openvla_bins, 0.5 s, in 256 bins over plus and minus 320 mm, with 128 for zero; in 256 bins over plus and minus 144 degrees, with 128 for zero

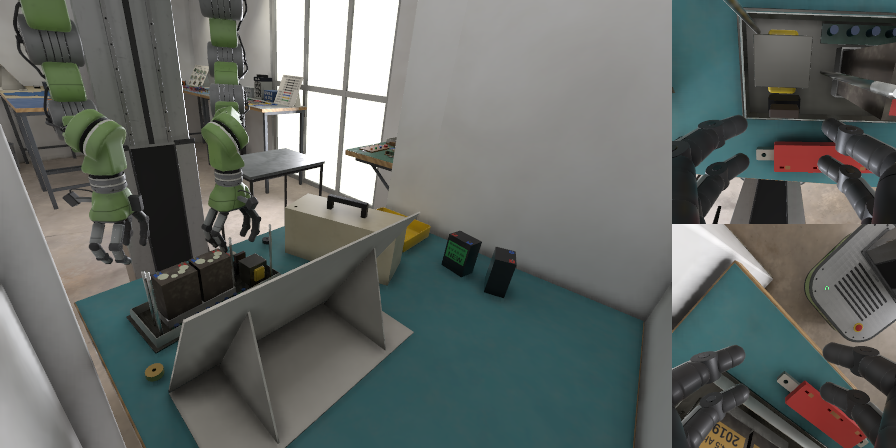R -461 61 705, -8 89 45, -9 -46 89, 60, tips 18 -37 138, 18 38 138, -18 38 139, -18 -38 139. L -252 38 790, -7 89 45, -64 31 -71, 61, tips 18 39 146, 18 -38 146, -18 -38 146, -18 39 146. Base. Camera 494, 7 -89 -45

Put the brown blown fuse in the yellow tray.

128 128 128 128 128 128 120 128 128 128 128 128 128 128 128 128 128 128 128 128 138 134 128 128 128 38 128 121 128 128 135 128 128 135 128 128 121 128 128 128 128
